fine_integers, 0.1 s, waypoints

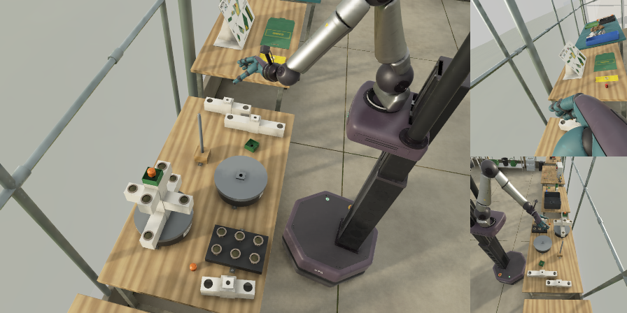R 587 102 584, 81 22 -54, 26 -97 0, 96, tips 15 -12 123, 21 106 124, 4 106 125, -13 107 122, -28 104 102. Base. Camera 184 1060 1359, 24 -58 -78, -91 -41 2
58654,10213,58367,-26316,-3422,-14308,9600,1494,-1205,12306,2111,10567,12423,395,10634,12532,-1255,10670,12162,-2814,10437,10222,0,0,0

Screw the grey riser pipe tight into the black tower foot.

59173,10385,58075,-26353,-3421,-14261,9600,1492,-1200,12307,2112,10562,12425,393,10631,12533,-1256,10666,12164,-2815,10435,10224,0,0,0
